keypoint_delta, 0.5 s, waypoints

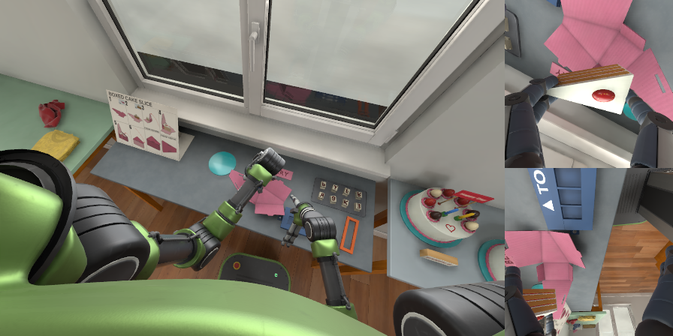R 149 834 220, -33 94 7, -21 0 -98, 126, tips 0 -102 127, 12 102 129, -12 102 129. L 39 796 398, 21 94 26, -97 23 -5, 95, tips 0 60 146, 12 -52 147, -12 -51 147. Base. Camera 960, 0 87 49, 100 0 0

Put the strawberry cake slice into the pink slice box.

R500500500t500500500i500500500m500500500 L554541502470489470443537420t500493501i500507500m500506500 B500500500
